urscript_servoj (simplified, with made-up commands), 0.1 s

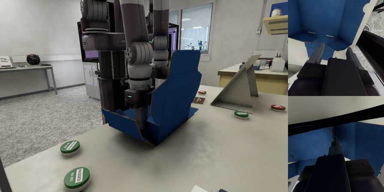R joints 3 55 36 76 1 13 -18, 446 -210 57, 1 0 -100, 25 -97 0, 3. L joints -38 55 16 113 -6 -4 -32, 303 -1 97, 0 0 -100, -97 -26 1, 72. Torso joints 839. Base. Camera 809 -464 283, -77 57 -28, 59 80 -2
right: servoj([0.0559, 0.9600, 0.6258, 1.3220, 0.0135, 0.2243, -0.3217])
right: rq_move(247)
left: servoj([-0.6573, 0.9616, 0.2709, 1.9743, -0.0981, -0.0653, -0.5529])
left: rq_move(59)
set_torso([0.839])
set_base([0.000, 0.000, 0.0000])

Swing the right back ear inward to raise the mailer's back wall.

right: servoj([0.0531, 0.9810, 0.6184, 1.3041, 0.0037, 0.2373, -0.3146])
left: servoj([-0.6272, 0.9765, 0.2789, 1.9359, -0.0731, -0.0506, -0.6274])
